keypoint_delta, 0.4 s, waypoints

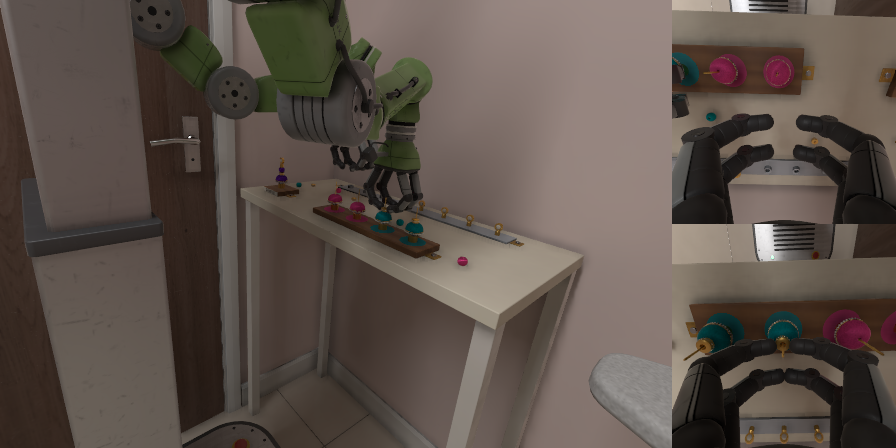R 131 206 712, 0 100 0, -64 0 76, 12, tips 19 -14 130, 18 13 130, -18 7 130, -18 -7 130. L 53 153 868, 0 100 0, -65 0 76, 21, tips 18 19 130, 18 -18 130, -18 -18 130, -18 18 130. Base. Camera 257, 2 32 95, 100 -7 0

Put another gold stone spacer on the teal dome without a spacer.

R500501500502500497496500504t500499500i500501500m500501500r500499500 L500500500497500503503500496t500500499i500500500m500500500r500500500
